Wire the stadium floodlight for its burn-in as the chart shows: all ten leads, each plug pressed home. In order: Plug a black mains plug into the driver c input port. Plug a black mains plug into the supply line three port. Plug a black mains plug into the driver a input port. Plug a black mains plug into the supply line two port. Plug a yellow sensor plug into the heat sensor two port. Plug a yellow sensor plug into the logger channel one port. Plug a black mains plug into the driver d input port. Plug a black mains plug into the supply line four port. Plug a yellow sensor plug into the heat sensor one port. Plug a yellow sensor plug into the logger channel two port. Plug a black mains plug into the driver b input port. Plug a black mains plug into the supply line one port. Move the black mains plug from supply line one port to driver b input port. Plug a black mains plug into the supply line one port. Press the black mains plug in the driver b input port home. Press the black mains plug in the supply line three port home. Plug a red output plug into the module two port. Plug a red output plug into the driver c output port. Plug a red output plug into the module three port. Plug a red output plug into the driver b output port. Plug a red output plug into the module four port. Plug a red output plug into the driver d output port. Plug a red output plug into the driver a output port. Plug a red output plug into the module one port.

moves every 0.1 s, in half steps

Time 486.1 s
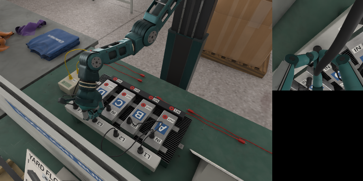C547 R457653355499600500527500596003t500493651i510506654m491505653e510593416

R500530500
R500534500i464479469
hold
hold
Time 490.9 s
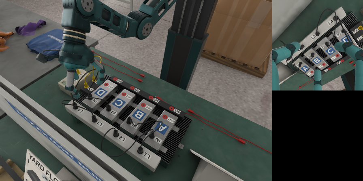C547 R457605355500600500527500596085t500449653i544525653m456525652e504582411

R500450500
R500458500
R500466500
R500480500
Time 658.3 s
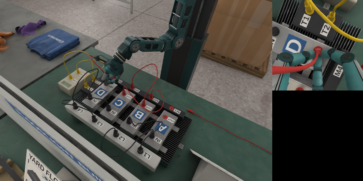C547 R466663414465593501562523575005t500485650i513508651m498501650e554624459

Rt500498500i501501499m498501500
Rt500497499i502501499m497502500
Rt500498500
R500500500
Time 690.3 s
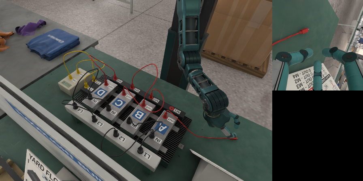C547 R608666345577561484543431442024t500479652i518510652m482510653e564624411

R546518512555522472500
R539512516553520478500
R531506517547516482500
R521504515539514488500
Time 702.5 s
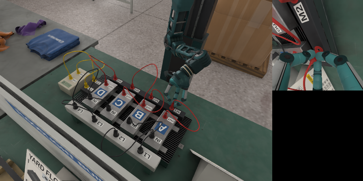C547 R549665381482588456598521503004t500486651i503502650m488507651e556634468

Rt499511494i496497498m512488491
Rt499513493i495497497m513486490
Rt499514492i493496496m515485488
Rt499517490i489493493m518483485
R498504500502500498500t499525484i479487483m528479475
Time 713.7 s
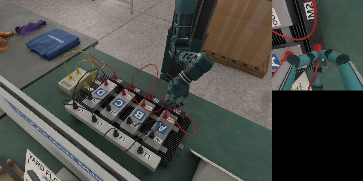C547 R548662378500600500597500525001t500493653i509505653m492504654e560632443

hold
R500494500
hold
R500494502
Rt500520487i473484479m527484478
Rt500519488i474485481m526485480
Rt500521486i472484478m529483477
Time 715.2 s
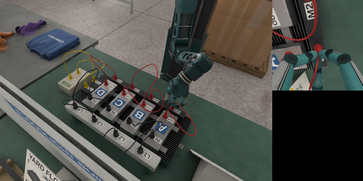C547 R548663378500600500597500525006t500489651i510506652m491505651e560632443

Rt500486501i510506500m489507500
Rt500492501
Ri503502501m497502501
Rt500501500
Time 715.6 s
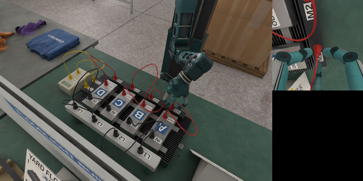C547 R548663378500600500597500525027t500478652i519511652m481511652e560632443

hold
R498504498
hold
hold
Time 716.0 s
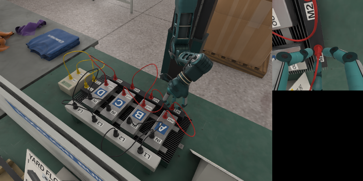C547 R548663378500600500597500525026t500479652i519511653m482511653e560632443

hold
R502494502498498500500
R504486504496498502500t500497500i502501500m498501500
R504478508494496502500
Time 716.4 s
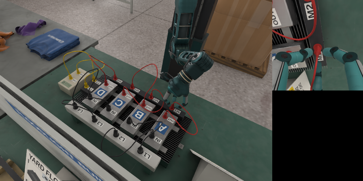C547 R548662378499600498597501526026t500479652i519511653m481511653e560632444

R506470508490496504500
R512464510486492503500t500497500i503502500m497502500
R516460513482490505500i502501500
R520458511478488507500t500495500i504503500m495503500
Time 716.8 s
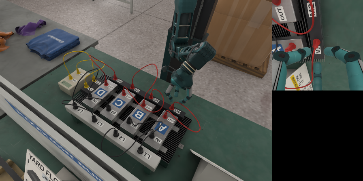C547 R550653380496599486595508531034t500474652i522513653m478513653e560633448

R524456507474486507500t500498500i502501500m498501500
R532456507472484509500t500495500i505503500m495503500
R542456508470484509500t500498500i502501500m498501500
R554458508470484509500t500494500i506503500m494503500
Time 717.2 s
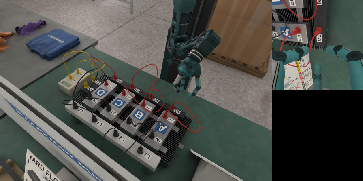C547 R558644381493593465590521538043t500470652i526515653m474515653e560634457

R564462509472484509500t500498500i502501500m498501500
R572466509474486507500t500494500i506503500m494503500
R578472509478488505500t500498500i502501500m498501500
R582478507482490503500t500493500i506503500m494503500
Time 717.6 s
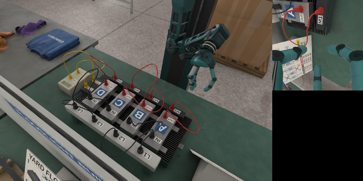C547 R573637383492585448585533542053t500465652i530518653m470518653e559634461

R578482507486492503500
R552490504
hold
hold
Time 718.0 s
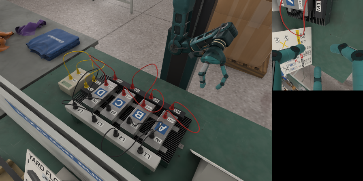C547 R582635384492582444583536542063t500460652i534520653m466520653e562634459

hold
hold
hold
hold
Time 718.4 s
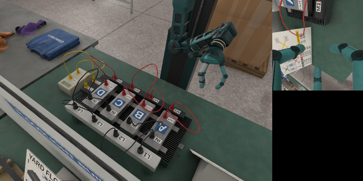C547 R582635384493583444583536542063t500460652i534520653m466520653e562634459

hold
hold
hold
hold
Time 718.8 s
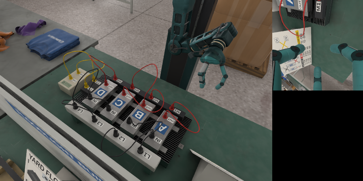C547 R582635384493583444583536542063t500460652i534520653m466520653e562634459

hold
hold
hold
hold
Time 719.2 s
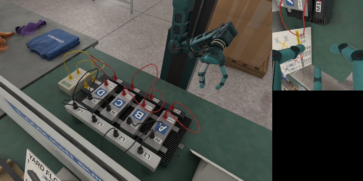C547 R582635384493583444583536542063t500460652i534520653m466520653e562634459

done
